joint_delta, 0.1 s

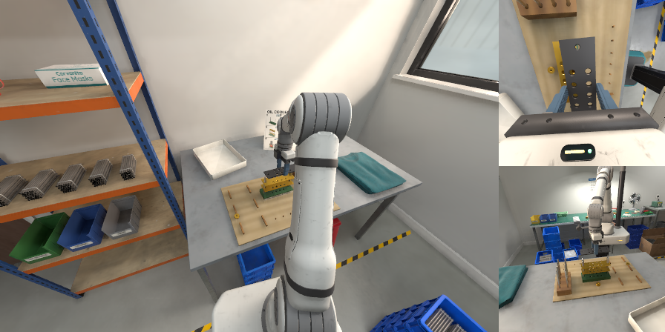R joints 17 29 95 -2 61 -114, 573 -160 1023, -9 -1 -100, -99 -14 9, 54. Torso joints 518. Base. Camera 7 131 1559, 75 -17 -64, -22 -98 0

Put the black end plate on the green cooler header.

R492527451499522511489 B500500500
